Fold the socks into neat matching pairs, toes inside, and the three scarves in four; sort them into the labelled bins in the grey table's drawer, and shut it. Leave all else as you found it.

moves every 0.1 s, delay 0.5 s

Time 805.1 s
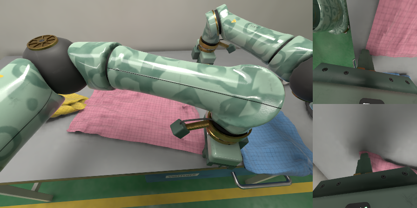C547 R542584372499598521506521402000e575536296 L529585279505600501518499598000e457529295 E500548

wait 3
R500502500
R500502502
R501502505
R502502507
R502502508
R503502508
R502503507 L501502499
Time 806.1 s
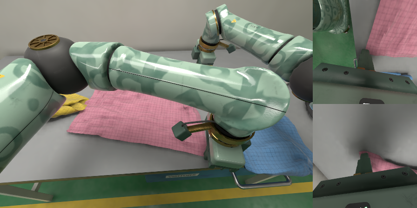C547 R542584373499598521506521402000e574536296 L530585278505600501518499598000e457529295 E500548

R503502507
R503502508
R502503506 L500501499
hold
hold
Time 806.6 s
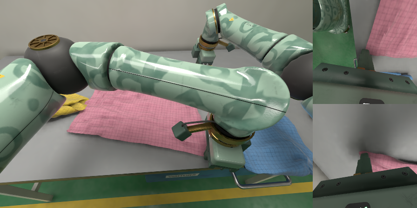C547 R543584376499598520506520402000e569535297 L530585278505600501518499598000e457529295 E500548

R501501501 L501500499
R501493501 L501492499
R500484501 L500482499
R499477499 L499477499
R499477499 L499479499
R500483499 L499484501
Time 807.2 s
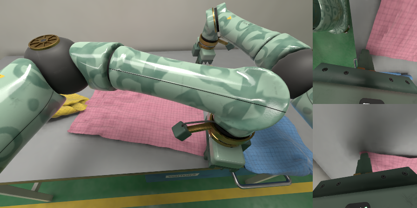C547 R543584378499598520506520402000e565535298 L530585278505600501518499598000e457529295 E500548

R500489498500500500510 L497488502500500500510
R500491496500500500508 L492490505500500500508
R499490494500500500505 L487491509500500500505
R498490492 L482491512
R499491489500500500509 L477491515500500500504
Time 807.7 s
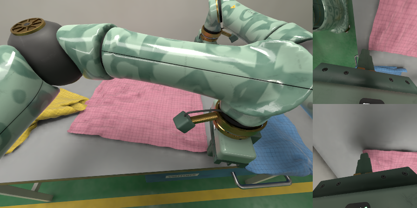C547 R543575378499598521506521402000e563529297 L530576278505600500518499598000e456522294 E500548

R499492486 L472492520
R498492485500500500505 L468492523500500500505
R497493483 L464493525e464503502
R497494482500499500504 L461494527500500501504e462506501
R498495481 L461495528
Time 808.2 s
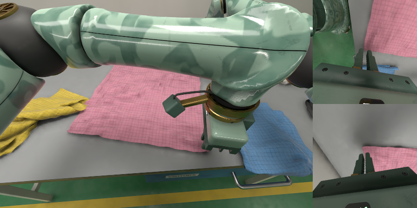C547 R543570375499598521506521402007e570527296 L523570283505600500518499598015e447519295 E500548

R497496480499500500505 L460497529501500501505
R497496480 L461497528
R496497481499500500503 L463498527500500500503
R496499481498502501500 L467499526
R496500481497503501500 L469500525500500501500
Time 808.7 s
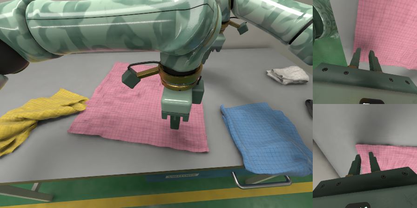C547 R542567367499598522507522403024e581526293 L504566297506600500518499598024e427521296 E500548

R496500481496504500500 L470499523500500502500
R495499481495504500505 L471499523501500502505
R493499481495504500500 L472500523
R493500481495504500500 L472500522500500501500
R493500481496504500500 L473500522
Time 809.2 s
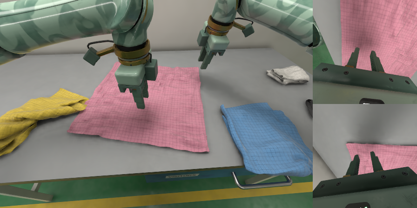C547 R540566356499598520504520402032e588525290 L483566312506600500518499598032e411524293 E500548

R493500481496504500505 L475500521500500501504
R493500481496504500500 L475500520501500502500
R493500482496504500500 L476500520
R493500483496504500500 L478501519e498507500
R493501483496503500503 L479501518500500501504e499507500
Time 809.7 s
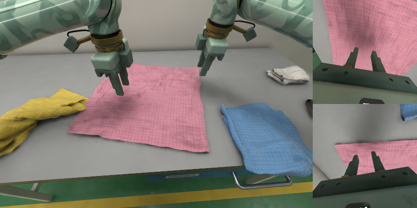C547 R537566346500599512496512401037e589525290 L467566325504600500518500598037e403526290 E500548

R493501484497503501500 L481501516
R494500485497503501500 L483501515
R495500487497502500500 L484500514501499501500
R495501489498502500500 L486500511
R497500493499501500500 L492500506500500501500
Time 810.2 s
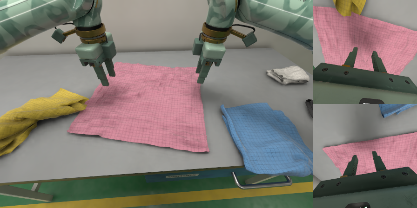C547 R533567336501600505488505401045e589525290 L454566336502600500519500598045e401529289 E500548

hold
hold
hold
R501504501 L500503500
R501508502 L500507501501499500500
